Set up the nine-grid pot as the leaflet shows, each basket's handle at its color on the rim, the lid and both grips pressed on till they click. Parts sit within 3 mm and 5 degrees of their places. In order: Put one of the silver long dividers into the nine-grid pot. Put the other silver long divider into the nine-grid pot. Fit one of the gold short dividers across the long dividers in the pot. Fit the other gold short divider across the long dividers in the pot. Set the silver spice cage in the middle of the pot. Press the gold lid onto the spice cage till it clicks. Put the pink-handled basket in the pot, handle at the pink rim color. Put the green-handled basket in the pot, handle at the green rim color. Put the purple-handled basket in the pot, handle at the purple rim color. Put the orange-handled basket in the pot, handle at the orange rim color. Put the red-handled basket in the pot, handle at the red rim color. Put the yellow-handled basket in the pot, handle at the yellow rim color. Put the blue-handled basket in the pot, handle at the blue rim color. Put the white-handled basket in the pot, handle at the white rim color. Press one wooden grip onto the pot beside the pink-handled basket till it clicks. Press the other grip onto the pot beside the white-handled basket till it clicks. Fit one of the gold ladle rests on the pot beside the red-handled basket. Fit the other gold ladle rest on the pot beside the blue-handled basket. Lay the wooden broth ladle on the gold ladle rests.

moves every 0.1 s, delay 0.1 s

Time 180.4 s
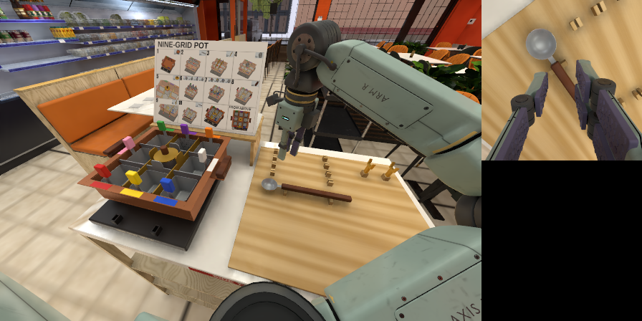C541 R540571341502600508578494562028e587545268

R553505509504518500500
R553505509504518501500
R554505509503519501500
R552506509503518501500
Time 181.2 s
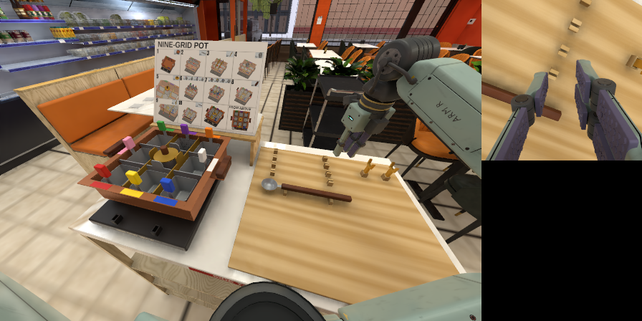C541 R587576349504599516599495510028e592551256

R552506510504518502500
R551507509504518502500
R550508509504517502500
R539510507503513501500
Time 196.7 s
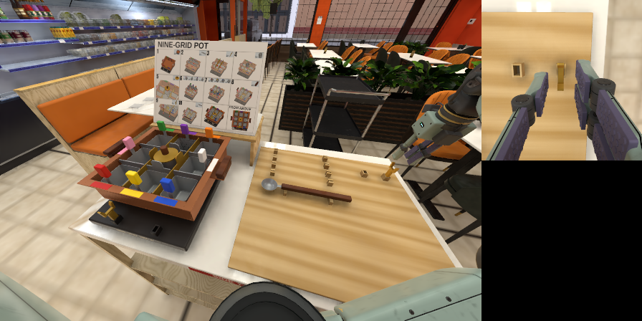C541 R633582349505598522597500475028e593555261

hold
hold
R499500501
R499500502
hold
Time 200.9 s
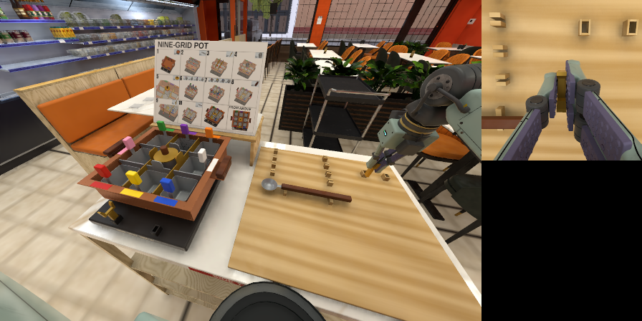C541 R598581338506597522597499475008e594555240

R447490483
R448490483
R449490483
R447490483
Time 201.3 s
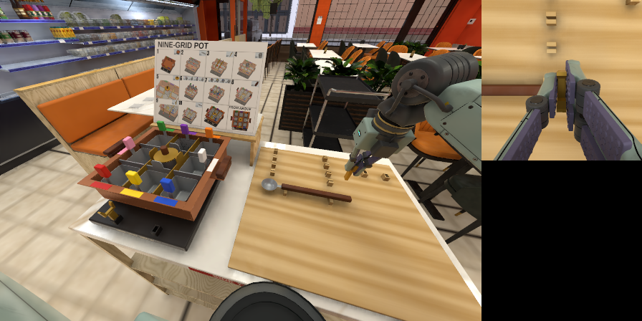C541 R576577331506597522597499475008e593551236

R446491484
R448491484
R447491483
R448490483
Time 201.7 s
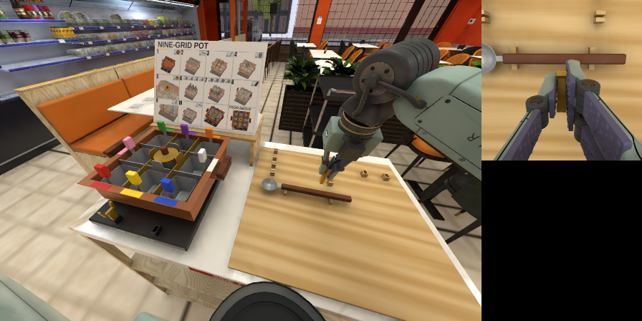C541 R553573323506597522597499475008e590544235

R448490484
R447491484499500501500e495487518
R447491484e496490527
R447490484e492485527
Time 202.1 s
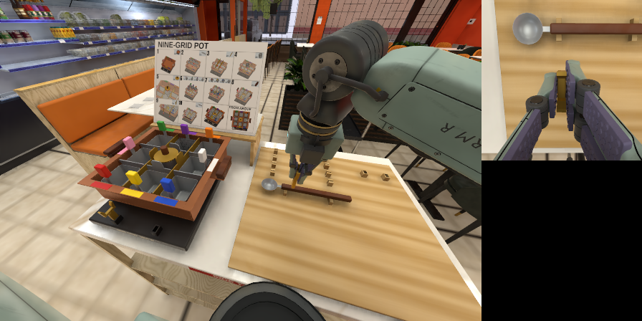C541 R530569316506597522597499475008e587537242

R447490483e491485532
R448491484e490488540
R448492484e485486543
R447493484e480486547
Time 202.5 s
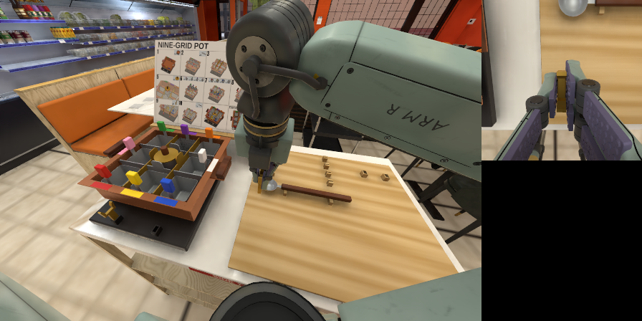C541 R507565309506597522597499475008e581530258

R447493483e475487552
R447494483500501501500e469489557
R447496483e461494565
R447498484499500501500e453500570
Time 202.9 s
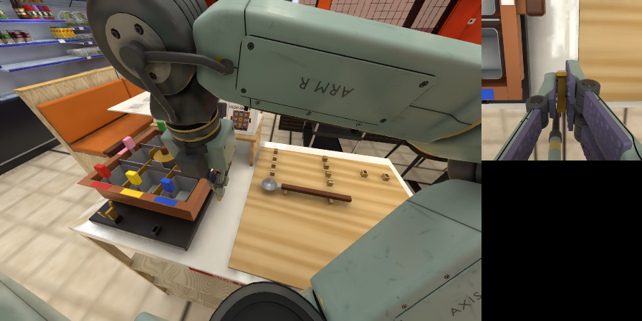C541 R484563302507597522596499474008e568525283

R447501485e444502566
R447505487e438503558
R449513491e442504543
R452521495e446507535
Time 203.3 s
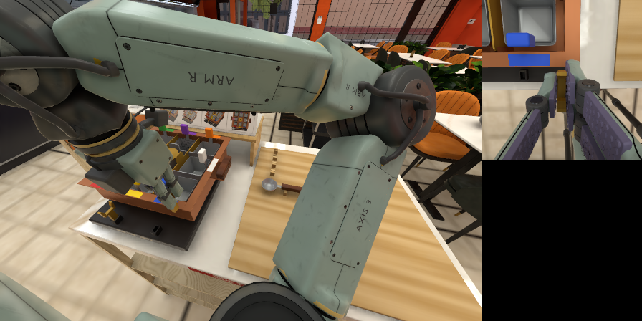C541 R461565296507598521596499474008e542526307

R461532502501499501500e455518533
R472540506e467529532
R484538505e479531526
R493529503e491522516
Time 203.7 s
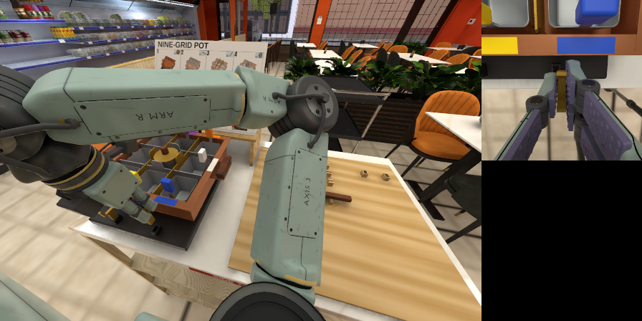C541 R448580297506597522597499474008e526535320

R498516502
R500505501
hold
hold
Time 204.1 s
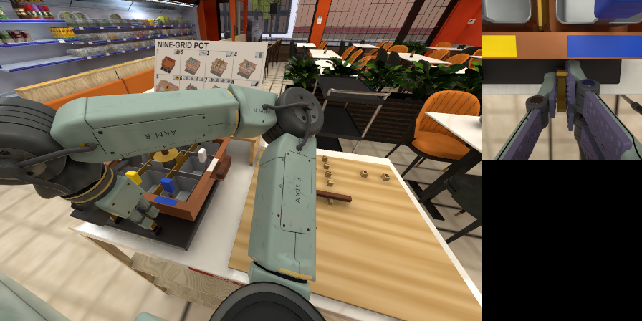C541 R448585298506597522597500475008e525538322

hold
R500502500
R500504500
R500506500
R500506500
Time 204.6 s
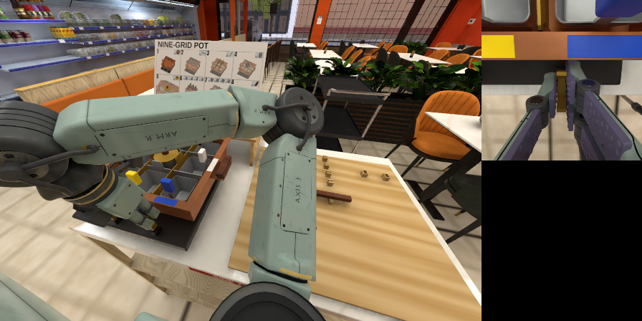C541 R448586298506597522597500475008e526538322

R500505500
R500505500
R500505500
R500506500
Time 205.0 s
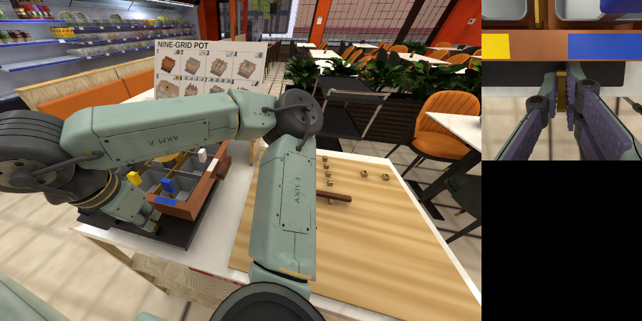C541 R448589298506597522597500475008e526539322

R500506500
R500505500
R500505500
R500504500
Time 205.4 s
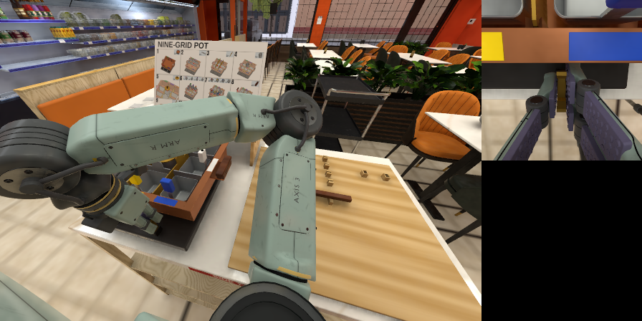C541 R448591298506597522597500475008e526540323

R500500500
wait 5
R500500500500500500511
hold
hold
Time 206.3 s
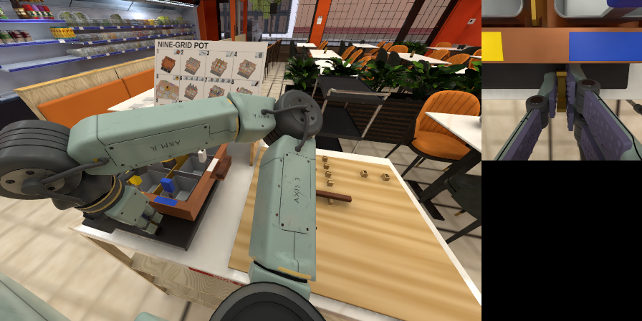C541 R448591298506597522597500475009e526539323

hold
hold
hold
hold
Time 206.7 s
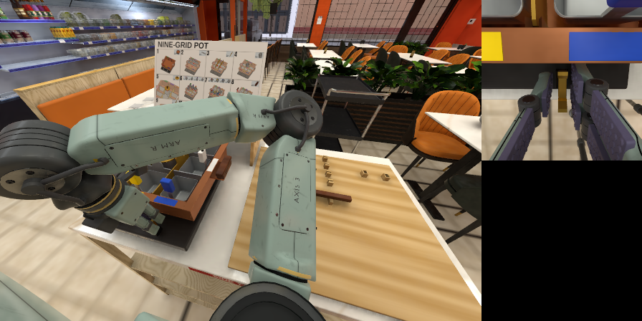C541 R448591298506597522597500475019e526539323

R500490500
R501478500500499500500
R503467497499496499500
R507462496498492498518e502494496
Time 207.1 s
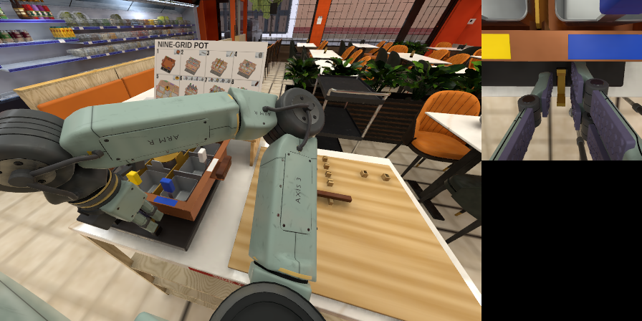C541 R448584298505597522597500476019e526537321

R517467498497487498500e510505500
R529479502496483497500e522514502
R540490508497482497500e540512493
R549496513497482496500e557509482
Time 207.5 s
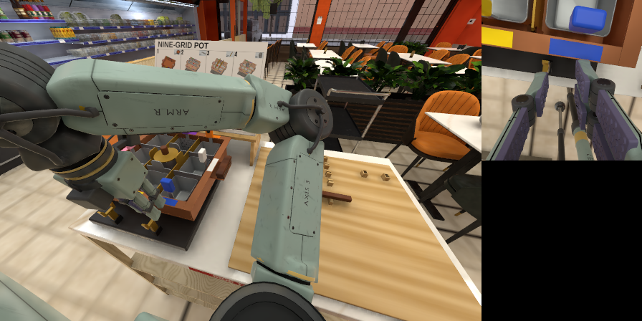C541 R457572297504598518600496497036e537540320

R552500516497482496500e562509473
R552502518497482497500e562511467
R551504517496482497500e558513464
R550505516496481497500e553514460
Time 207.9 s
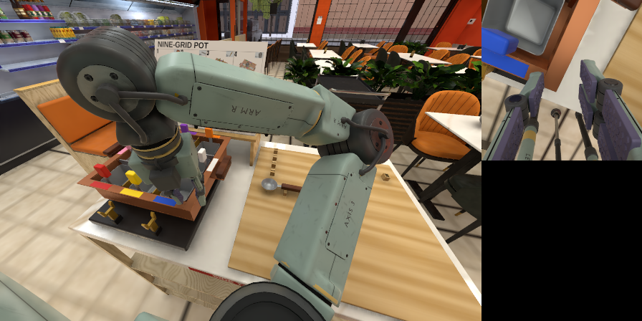C541 R480572305504599515597493525037e564546306

R547506515497481498500e545514459
R547507516497481498500e540513457
R547508516497481498500e534511456
R546509516498482498500e529509455
